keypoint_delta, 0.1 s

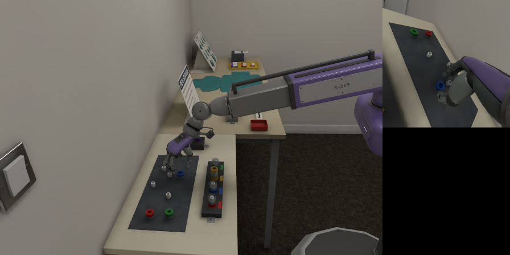R -80 624 889, 0 100 0, -91 0 -42, 41, tips 15 20 122, 24 76 123, 6 76 123, -8 32 78, -18 32 70. Base. Camera 671, -3 46 89, 100 6 0

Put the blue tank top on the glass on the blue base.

R499508499493500497507500504t500505500i500496500m500495500r500500500l500501499 B500500500
